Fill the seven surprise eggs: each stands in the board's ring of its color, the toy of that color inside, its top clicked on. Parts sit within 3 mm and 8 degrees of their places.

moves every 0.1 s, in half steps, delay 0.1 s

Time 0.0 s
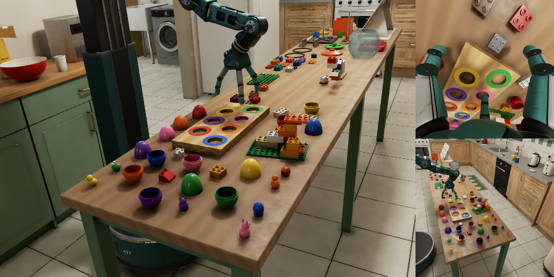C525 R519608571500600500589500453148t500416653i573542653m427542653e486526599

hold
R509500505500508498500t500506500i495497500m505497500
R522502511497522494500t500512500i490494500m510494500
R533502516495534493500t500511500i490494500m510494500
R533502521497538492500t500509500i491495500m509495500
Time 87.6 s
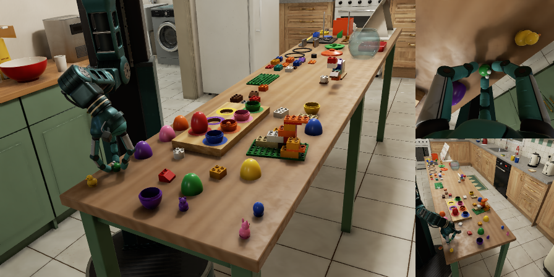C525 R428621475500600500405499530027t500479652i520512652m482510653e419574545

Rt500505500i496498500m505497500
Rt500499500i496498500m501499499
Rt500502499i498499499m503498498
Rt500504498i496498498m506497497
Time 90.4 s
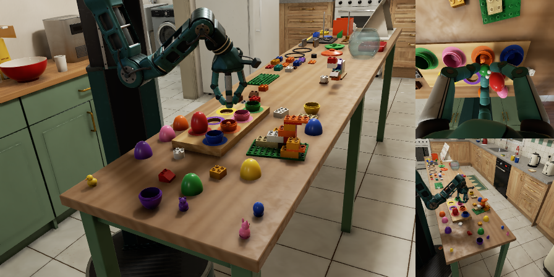C525 R511596518499600499413499452021t500482652i517510652m485509653e440571528

R565504598502484498500
R557506601502484498500
R551510602500484498500
R542512593500484500500
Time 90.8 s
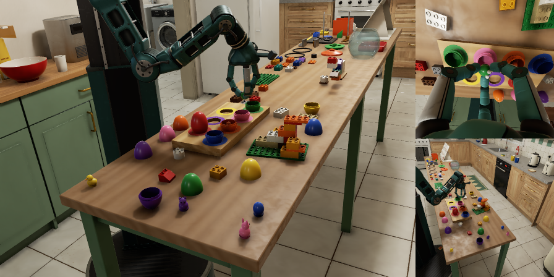C525 R525597541500600499420499440021t500482652i517510652m485509653e451568535

R532512582502486500500
R523510563502488498500
R515508546502492498500
R505504523
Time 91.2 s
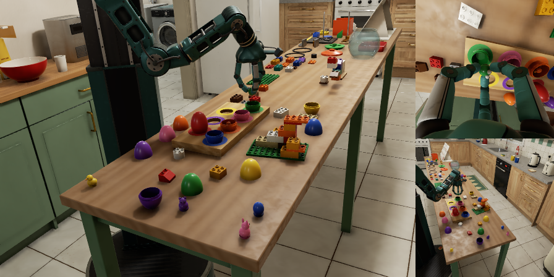C525 R530600556500600500425500433021t500482652i517510652m485509653e455566540

R501500508
hold
hold
R500520498
R498538498i497497498m504496498
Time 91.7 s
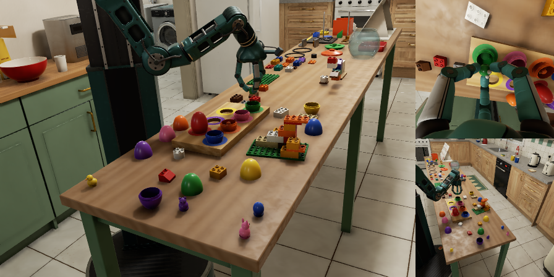C525 R530600557500600500425500433021t500482652i517510652m485509653e455566540

R498546500i497497498m504496498
R500542500i497497498m504496498
R500532500m504496498
R500518500m504496498
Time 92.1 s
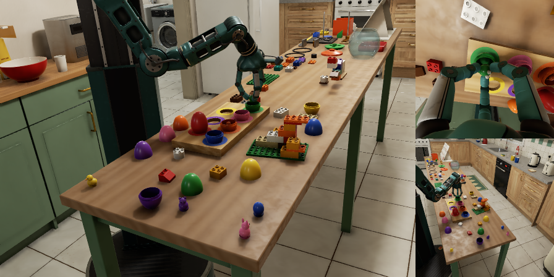C525 R530608557500600500425500433021t500482652i517510652m485509653e453567540

R500508500m504496498
Rm504496498
Rm504496498
Rm504496498
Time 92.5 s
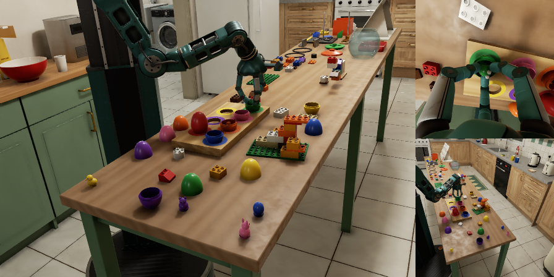C525 R530611557500600500425500433021t500482652i517510652m485509653e453567540

Rt500503499i498498499m503497499
Rt500501500i499499500m501499500
Rt500499500i501500500m499500500
Rt500498500i501501500m499501500
Rt500498500i502501500m498501500
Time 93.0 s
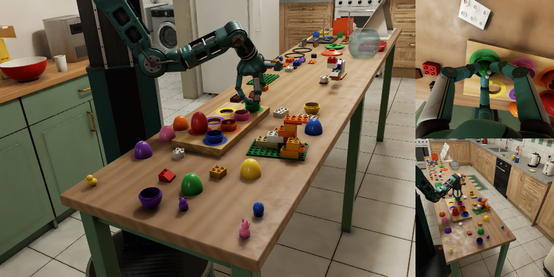C525 R530611557500600500425500433022t500481653i518510652m484509653e453567540

Rt500498500i502501500m498501500
Rt500498500
Rt500498500i502501500m498501500
R500498500t500498500
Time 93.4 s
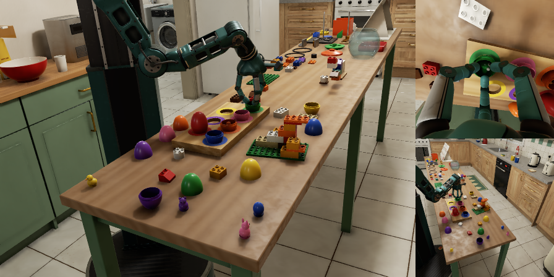C525 R530610557500600500425500433024t500480652i519511652m483510653e453567540

R500482500i502501500m498501500
R500466500
R500472500i500500501m498501500
R500488500i498499501m499500500
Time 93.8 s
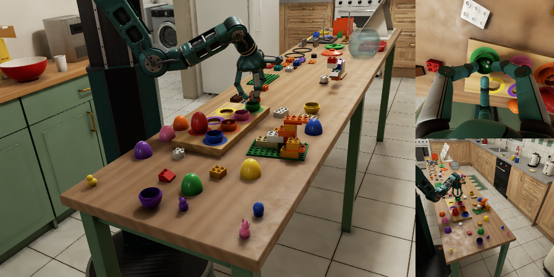C525 R530606557500600500425500433028t500478652i520512652m481511653e454567540

hold
hold
R509502493t500497500i502501500m497502500
R518504483t500495500i505503500m495503500
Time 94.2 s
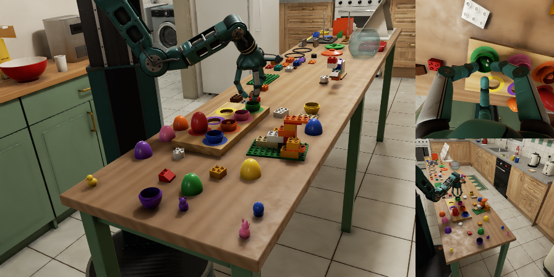C525 R530606557500600500425500433027t500478652i519511653m481511653e454567540

R525510478t500495500
R523518478
R518516483
R511514490500498500500
